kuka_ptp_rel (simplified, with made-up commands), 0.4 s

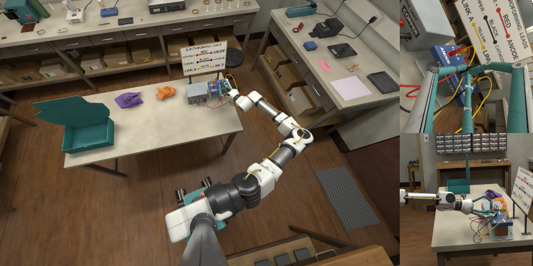R joints 57 77 -65 87 -125 8 -92, 750 -472 951, 95 8 -31, 23 -85 47, 9, tips 0 -7 199, 12 7 167, -7 10 200. Torso joints 318. Base. Camera 82 -32 1820, 38 -15 -91, -38 -93 0

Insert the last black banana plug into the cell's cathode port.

PTP_REL {A1 -1.59, A2 -0.09, A3 1.93, A4 0.37, A5 -1.45, A6 0.26, A7 0.85}
GRIP(0.0)
